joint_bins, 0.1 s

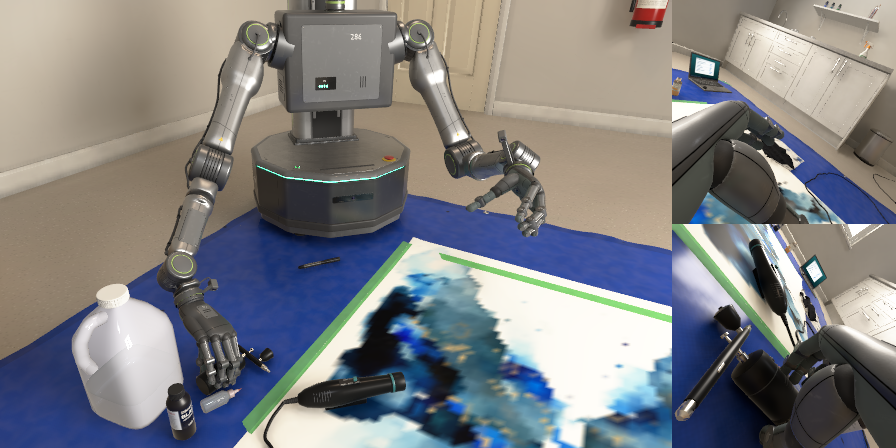R joints 37 27 28 84 -38 -101, 795 -469 30, 40 -11 -91, 71 66 23, 63, tips 17 14 148, 25 95 149, 5 95 149, -15 96 145, -33 98 130. L joints 33 15 83 55 -43 32, 820 151 361, 31 -87 -39, -95 -25 -20, 114, tips 18 12 147, 25 -123 149, 5 -124 149, -15 -125 145, -33 -122 123. Torso joints 107. Camera 1578 -417 790, -85 24 -46, 26 96 1

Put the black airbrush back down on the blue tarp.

120 130 149 114 125 149 142 128 129 128 128 128 128 128 128 128 128 128 128 128 128 128 128 128 128 128 128 128 254 128 128 128 128 128 128 128 128 128 128 128 128 128 128 128 128
